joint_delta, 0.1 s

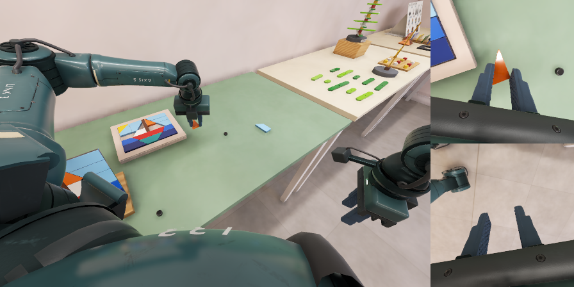R joints 105 45 -111 120 -86 76 -14, 381 -160 81, 0 0 -100, 100 -4 0, 35. L joints 102 62 -110 106 -103 74 76, 490 334 74, 23 13 -96, 49 -87 1, 23. Torso joints 351. Base. Head 29 46. Camera 100 38 461, 61 33 -72, 48 -88 0

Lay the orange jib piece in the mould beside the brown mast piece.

L504607503505499498386490 B500500500 E500500
